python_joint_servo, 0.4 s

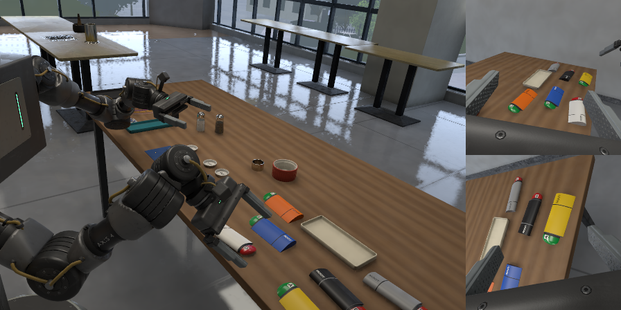R joints 54 1 -4 87 -60 -91 -84, 747 -187 177, 77 -4 -64, -37 -85 -38, 110. L joints 27 49 -7 136 -42 -34 -108, 559 255 253, 88 -47 -7, -48 -86 -18, 110. Torso joints 641. Camera 712 -776 647, -3 89 -45, 100 7 7
right.servo_j([0.939, 0.017, -0.074, 1.513, -1.041, -1.591, -1.468])
right.gripper.move(0.110)
left.servo_j([0.463, 0.862, -0.124, 2.369, -0.726, -0.585, -1.886])
left.gripper.move(0.110)
torso.move(0.641)

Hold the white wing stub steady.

right.servo_j([0.907, -0.024, -0.037, 1.463, -1.055, -1.652, -1.489])
left.servo_j([0.460, 0.860, -0.123, 2.367, -0.724, -0.584, -1.890])
